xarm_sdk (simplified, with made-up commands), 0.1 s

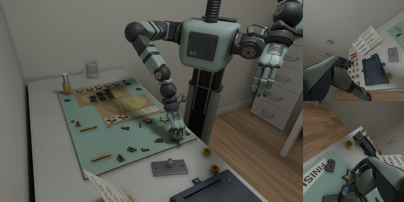R 472 65 22, 0 0 -100, 60 80 0, 20, tips 14 17 91, 14 62 92, 5 37 62, -8 34 56. L 504 296 346, 0 0 -100, -100 0 0, 81, tips 13 10 103, 18 -89 104, 3 -89 105, -11 -90 102. Base. Camera 1115 298 584, -75 -43 -50, -52 85 5
right.set_servo_cartesian([472.5, 65.4, 22.1, -179.9, 0.0, 143.0])
right.set_gripper_position(211)
right.move_thumb(13.5, 16.8, 90.6)
right.move_index(13.7, 62.3, 91.7)
right.move_middle(5.2, 36.7, 62.3)
right.move_ring(-8.2, 33.5, 55.5)
left.set_servo_cartesian([504.3, 296.0, 346.4, 179.9, -0.1, -90.0])
left.set_gripper_position(850)
left.move_thumb(12.6, 10.3, 103.3)
left.move_index(17.7, -89.0, 104.3)
left.move_middle(3.4, -89.5, 105.3)
left.move_ring(-10.6, -90.1, 102.1)
base.move(0.0, 0.0, 0.0)

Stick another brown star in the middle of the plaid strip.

right.set_servo_cartesian([473.2, 65.4, 11.3, -180.0, 0.1, 143.0])
right.set_gripper_position(219)
right.move_thumb(13.5, 16.4, 90.6)
right.move_index(13.7, 62.9, 91.6)
right.move_middle(5.2, 36.7, 62.4)
right.move_ring(-8.2, 33.5, 55.6)
left.set_servo_cartesian([504.3, 296.0, 346.4, 179.9, 0.0, -90.0])
base.move(-0.2, -0.1, 0.0)
